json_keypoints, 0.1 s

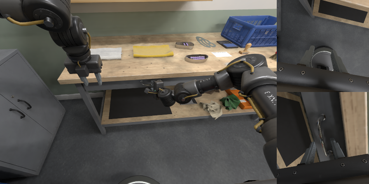R 681 -160 62, 90 14 -40, 41 0 91, 40. L 510 147 264, 14 0 -99, -3 -100 0, 46. Base. Head -6 46. Camera 131 -8 575, 69 -7 -72, -10 -100 0
{"right": {"points": [572.8, -177.2, 110.0, 668.9, -160.1, 34.0, 693.5, -160.2, 89.1]}, "left": {"points": [492.7, 147.2, 382.4, 508.7, 113.8, 263.5, 510.7, 180.1, 263.6]}, "base": [0.0, 0.0, 0.000], "head": [-0.099, 0.799]}

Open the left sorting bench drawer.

{"right": {"points": [576.3, -176.4, 106.9, 672.4, -159.1, 30.9, 697.0, -159.2, 86.0]}, "head": [-0.096, 0.796]}
